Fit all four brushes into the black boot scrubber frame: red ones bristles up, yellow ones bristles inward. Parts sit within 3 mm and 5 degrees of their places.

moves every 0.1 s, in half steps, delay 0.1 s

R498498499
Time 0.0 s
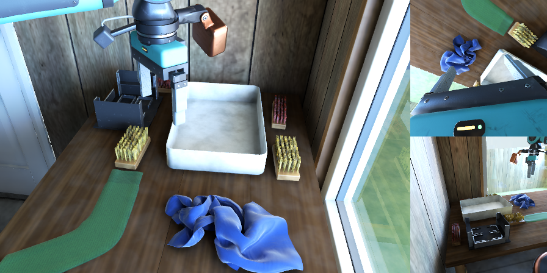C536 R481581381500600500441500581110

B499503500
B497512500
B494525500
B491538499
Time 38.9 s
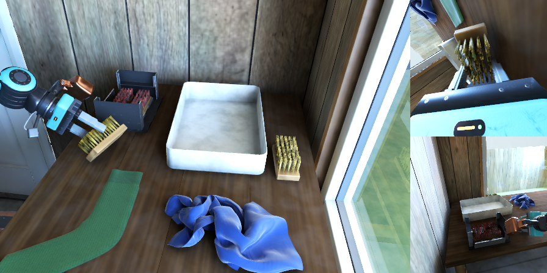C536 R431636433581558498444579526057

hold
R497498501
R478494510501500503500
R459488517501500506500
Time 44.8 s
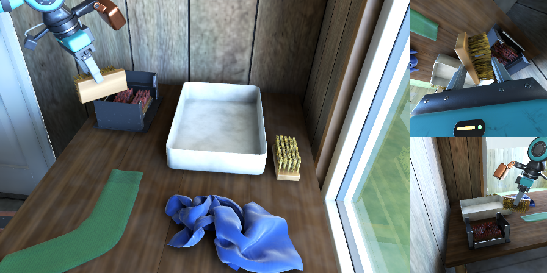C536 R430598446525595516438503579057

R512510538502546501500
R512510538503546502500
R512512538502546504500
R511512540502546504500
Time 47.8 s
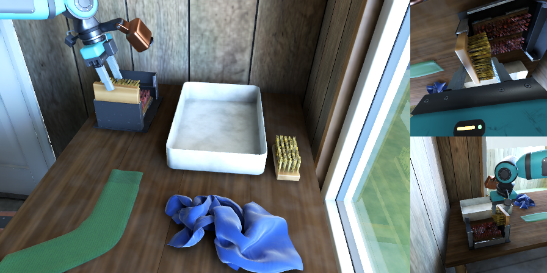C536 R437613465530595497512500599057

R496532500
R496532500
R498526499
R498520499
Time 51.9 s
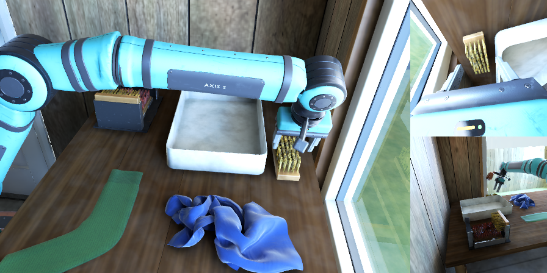C536 R557625412502593537400499507074

hold
R496500502
hold
hold
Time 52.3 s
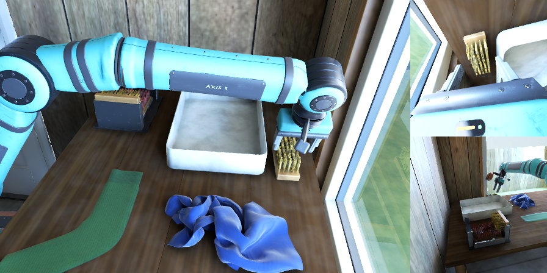C536 R557626412502593537400500507074

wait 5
R497496501
hold
hold
R499510513
R499526525
R500542538
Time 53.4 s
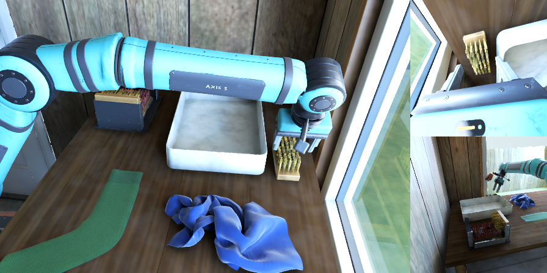C536 R557627413502593537400500507074

R501546540
R500544538
R500540533503500499500
R500526523
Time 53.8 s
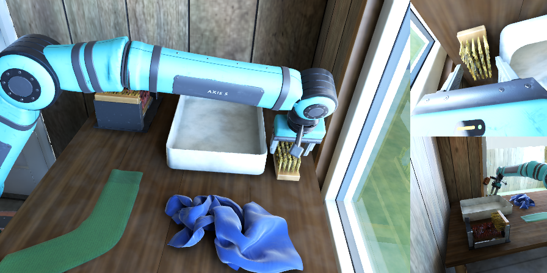C536 R557636420502593537400500507074

R499514513
hold
hold
hold
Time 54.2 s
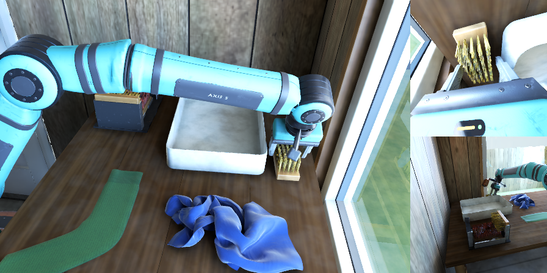C536 R558639422502592538400500507074

R497496501500500500460
R497496501500500500460
R497496501500500500460
R497496501498500499460
R497496501498500499490
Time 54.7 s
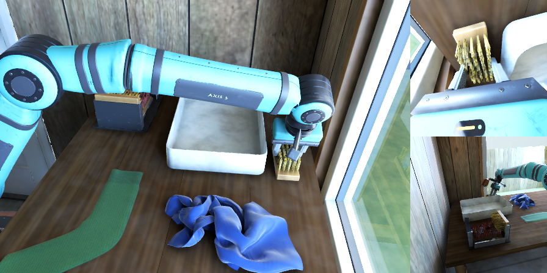C536 R558639422502592538400499507051

R497496501500500500490
R497498501500500500490
hold
hold
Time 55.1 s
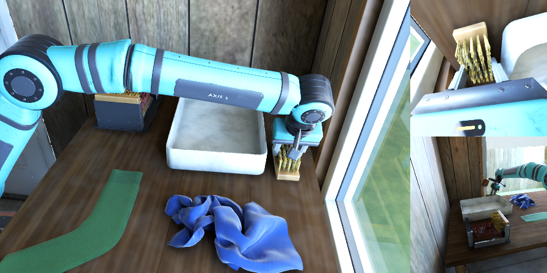C536 R558639423502592538400500507051

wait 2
R497468501
R497436501
R492396502500502500500
R483378501503504502500
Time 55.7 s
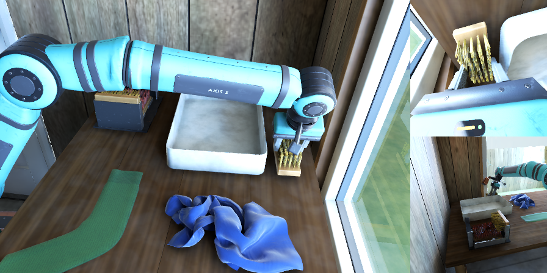C536 R558633423502593538400500507051

R466372502506510506500
R446380504508516510500
R418402507513524513500
R398426509517530518500
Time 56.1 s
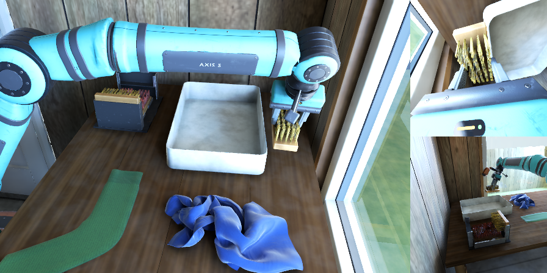C536 R551612423501591541401495514051

R383458510519534519500
R381482508520536522500
R380498510520536522500
R380504510520536522500
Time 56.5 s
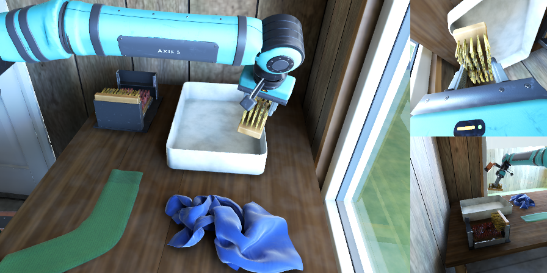C536 R532605425500586551407481533051

R380506510520534522500
R380508510518534521500
R381508508520534522500
R383508510520536522500
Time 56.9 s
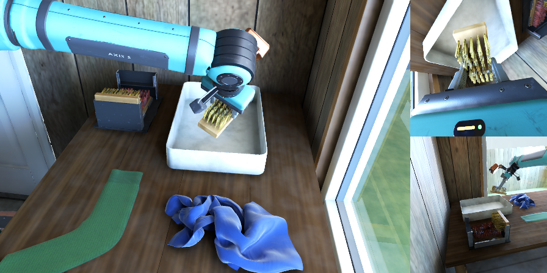C536 R511607426502580560420465548051

R383506510520536522500
R383506510517536522500
R383506510517534522500
R384508508518534521500
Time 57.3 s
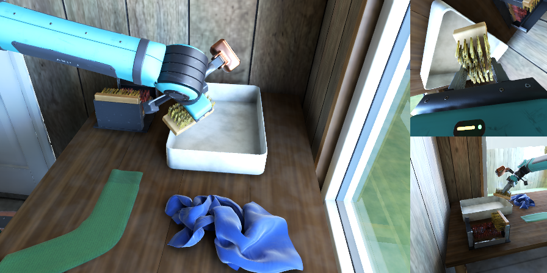C536 R491609428506573569438449559051

R384508508520534522500
R383508507520536522500
R383508507520536522500
R384510508518536521500
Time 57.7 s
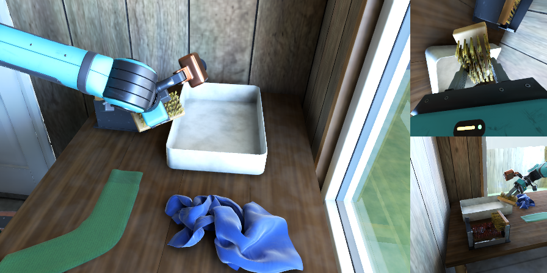C536 R471611429512565575459435564051

R390522507518532521500
R399536507516530520500
R419554506514524516500
R439566504510518511500
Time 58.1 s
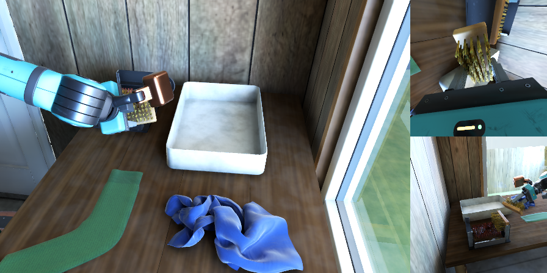C536 R452616430520559578481424562051

R461574502506512506500
R478576501502506504500
R488568500
R494558499
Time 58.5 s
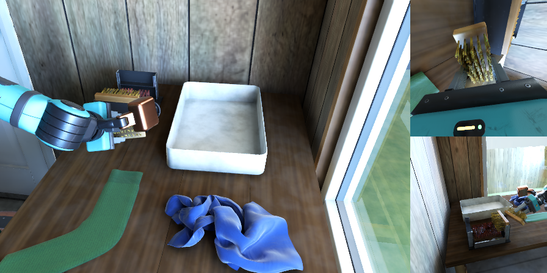C536 R446629431523557579488421560051

R497540498
R498524499500500500512
hold
hold
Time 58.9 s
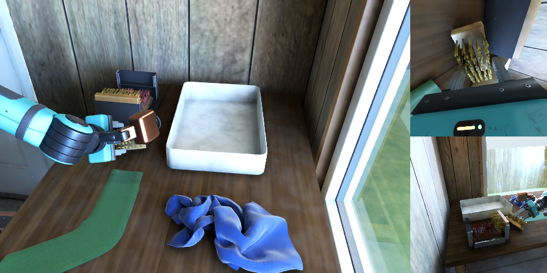C536 R446636431523557579488421560063

hold
R499498494
R501494475
R504488455496500500500
R500484455482500498503
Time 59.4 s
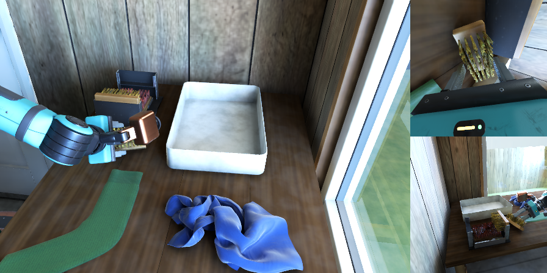C536 R446636430523557579488421560063

R490480470469500497505
R482480487458498495500
R479480496454498495500
R479480499452498494500
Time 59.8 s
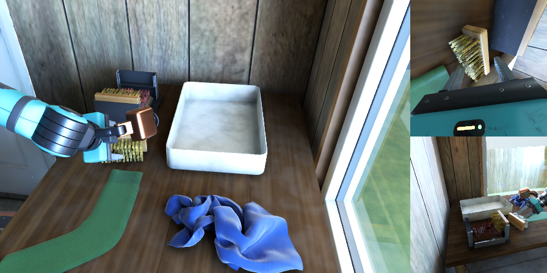C536 R445633424524568570487431571068

R477480500452498494504
R478480498452498494500
R478478498454498495500
R478478498454498495500
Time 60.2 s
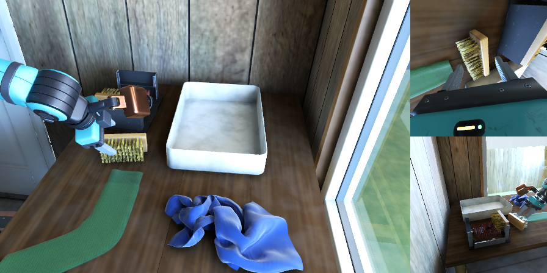C536 R441630423526584548484455588072

R478478498454498495503
R480478497457498494500
R483480497463500496500
R488486497476500497500
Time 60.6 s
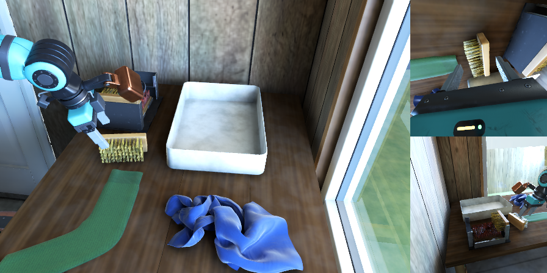C536 R438627423528593523482481597075

R492492497487500499500
hold
hold
hold
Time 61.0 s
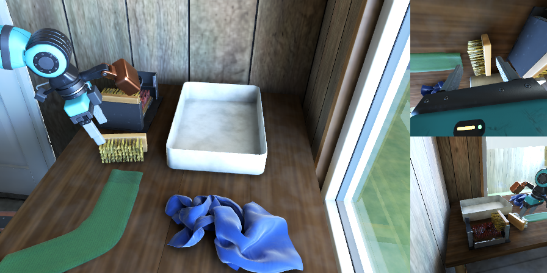C536 R436625423529595512481493598075

R498496499
hold
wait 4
R498500499
R499500497
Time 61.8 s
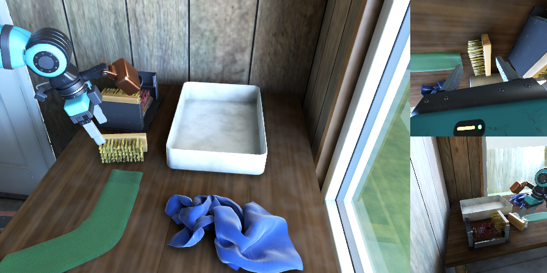C536 R436625423529595512481493598075

hold
hold
hold
R504508505501506498500
R513518510499512497500
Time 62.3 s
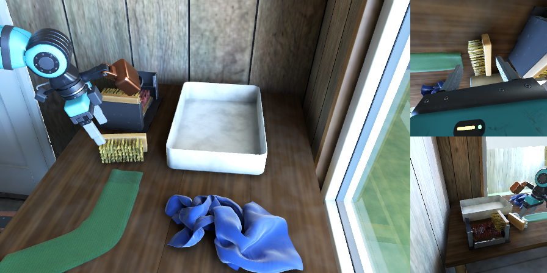C536 R437625423529595512481493598075

R523534512499514497500
R530544512500512500500
R530546509
R525538506
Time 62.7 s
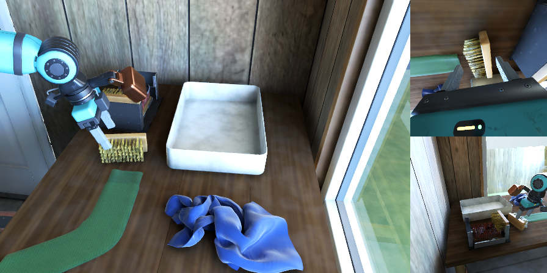C536 R441632425531595510489493599075

R515524502
R509512501
hold
hold
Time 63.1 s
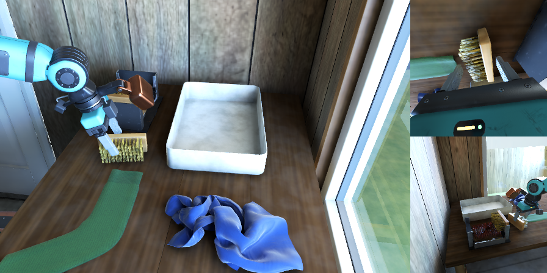C536 R444636426531595510489493599075

hold
R498498499498500499460
R498498499498500499460
R498498499500500500460
R498498499501500498490
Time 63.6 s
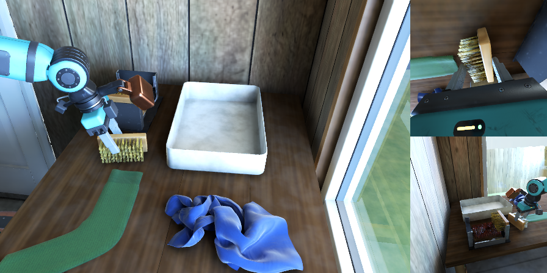C536 R444636426531595510489493599057

R498498499501500498490
R498498499500500500490
hold
hold
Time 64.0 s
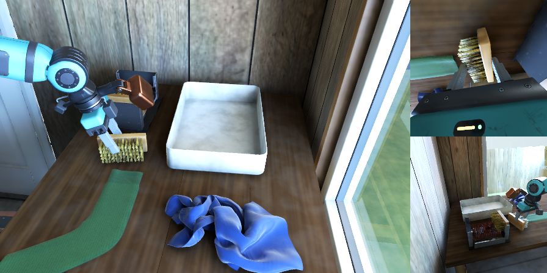C536 R444636426531594510489493599057

hold
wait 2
R498468499
R499436502
R499398506
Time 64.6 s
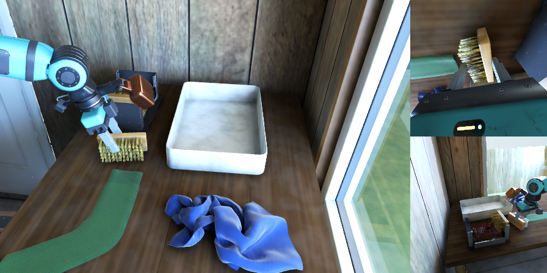C536 R444634426531595510489493599057

R498380515
R497374531500502500500
R496380552500504500500
R495400579499508502500
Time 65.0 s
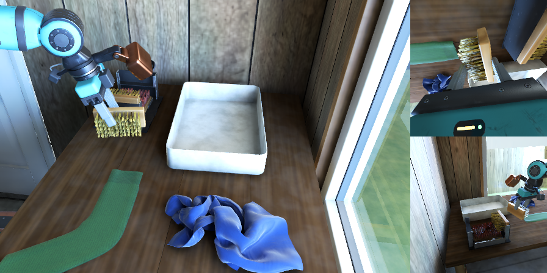C536 R444614429531595509490493599057

R496422601499508502500
R495448617498510503500
R495468624498510503500
R494486631498510503500
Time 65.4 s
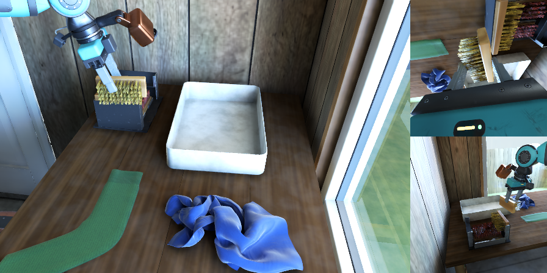C536 R443601447530595506496495600057

R493494632498510503500
R493498632498510503500
R493500632498512503500
R493500632498512503500
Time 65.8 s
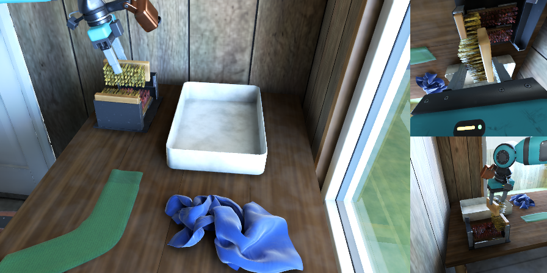C536 R442600470528596502502497600057

R493502632498510503500
R493504628498510503500
R494510619499510502500
R496524589499508502500
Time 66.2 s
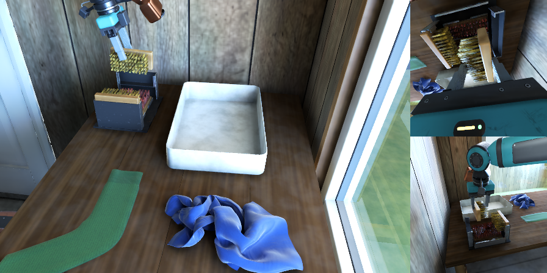C536 R441601493527596498509499600057

R497536554
R498532522
R499520506
hold
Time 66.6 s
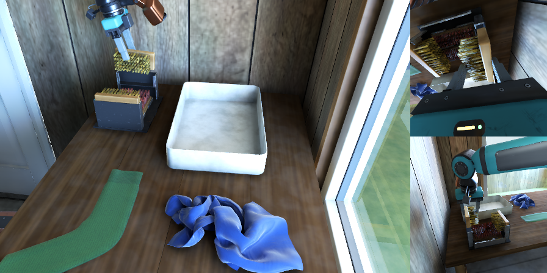C536 R441606503526597497512500599057

R498502499
hold
hold
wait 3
R499506497
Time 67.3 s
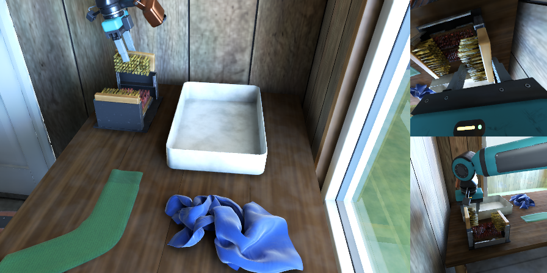C536 R441607503526597497512500599057

R500514496
R500518496
R499516497
R502510497
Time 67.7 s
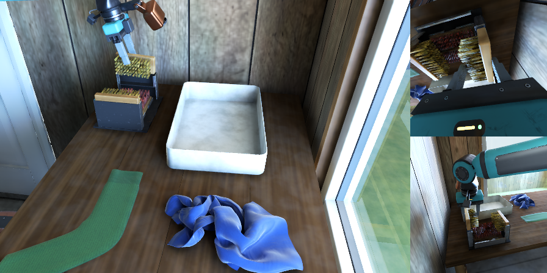C536 R441610503526597497512500599057

R504504498
R504502498499500497500
R499504497499500494500
R497510498499500490500
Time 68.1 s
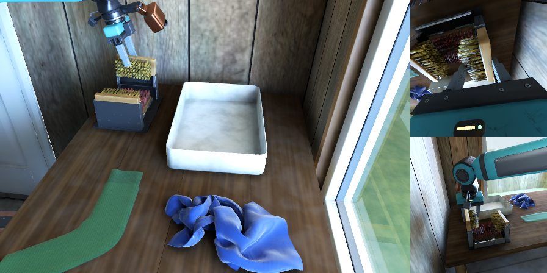C536 R441611503526596497512500599057

R497516498499500490500
R496522500
R497528498499500497500
R497532498
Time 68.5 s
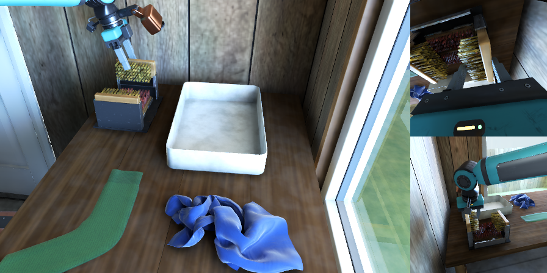C536 R441615503531595496512500599057

R497532498
R498526499
R499520497
R499510497
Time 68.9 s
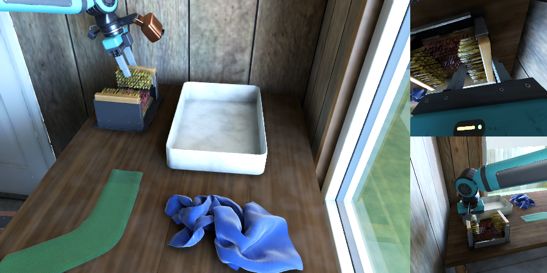C536 R441621503531595496512500599057

hold
hold
hold
R498500499500500500514
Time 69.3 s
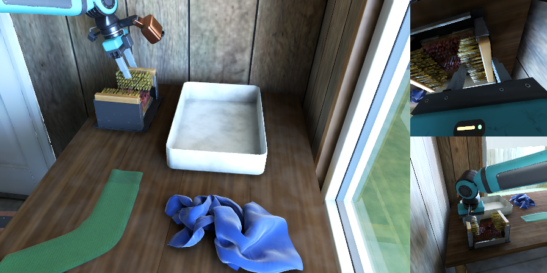C536 R441622503532595496512500599057

hold
hold
hold
R499492497
R497474498
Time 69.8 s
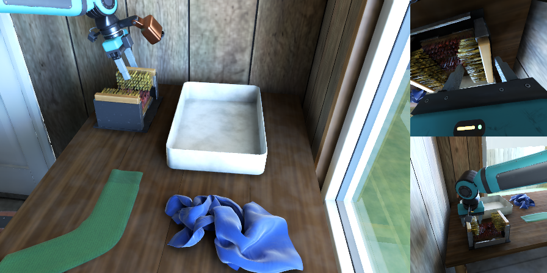C536 R440622503532595496512500599071

R490450496500500500516
R478424491
R467408484500500500521
R460402477
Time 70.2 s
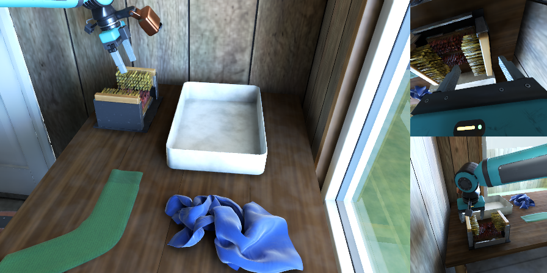C536 R438613502532595496512500599097

R460404477500500500508
R465418480
R472436485
R483462489
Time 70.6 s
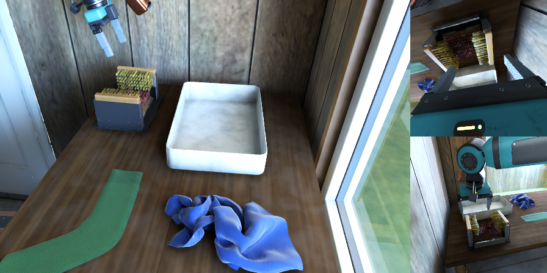C536 R432597498532595496512500599110

R492482495
hold
hold
hold
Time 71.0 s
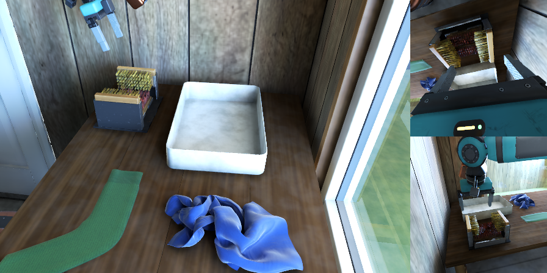C536 R431594498532595496512500599110

hold
hold
hold
hold
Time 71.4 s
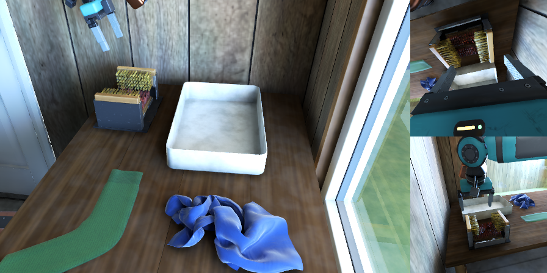C536 R430594498532595496512500599110

hold
hold
hold
hold
